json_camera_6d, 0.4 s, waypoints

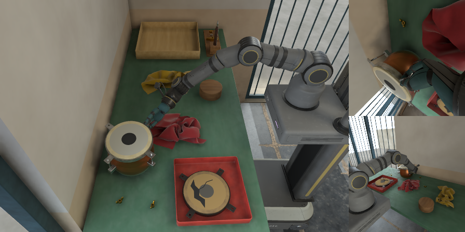R -114 28 1059, -58 44 -68, -20 74 64, 0, tips 13 35 103, 18 45 103, 3 46 104. Base. Camera 945, 0 -69 -73
{"arm": {"position": [-0.114, 0.028, 1.059], "rotation": [-0.788, -0.510, 0.344, -0.198, 0.739, 0.644], "gripper": 0.000, "thumb": [0.013, 0.035, 0.103], "index": [0.018, 0.045, 0.103], "middle": [0.003, 0.046, 0.104]}, "base": [0.000, 0.000, 0.000]}

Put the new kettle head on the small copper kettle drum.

{"arm": {"position": [-0.113, 0.031, 1.063], "rotation": [-0.787, -0.511, 0.346, -0.205, 0.745, 0.634], "gripper": 0.000, "thumb": [0.018, 0.080, 0.063], "index": [0.016, 0.018, 0.085], "middle": [0.005, 0.029, 0.093]}, "base": [0.000, 0.000, 0.000]}
